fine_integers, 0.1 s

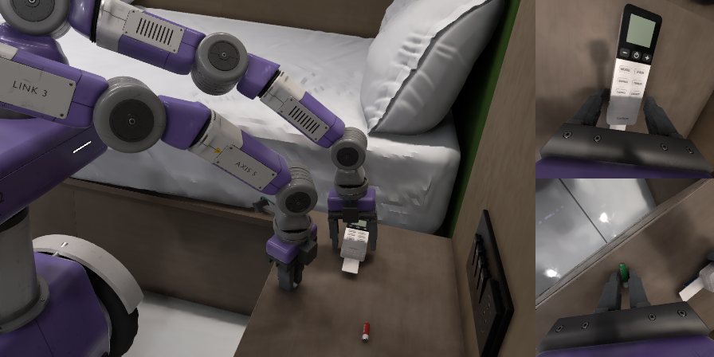R 525 184 17, 3 22 -98, 39 89 21, 18. L 629 348 28, 20 8 -98, 98 2 20, 70. Camera 634 -641 626, -19 88 -43, 96 25 9
52484,18369,1650,-6301,-30485,-3440,1825,62931,34845,2810,21179,21814,2975,7000

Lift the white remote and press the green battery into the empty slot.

52477,18364,1450,-6298,-30530,-3528,26,63010,34854,2789,21183,21813,2967,4200
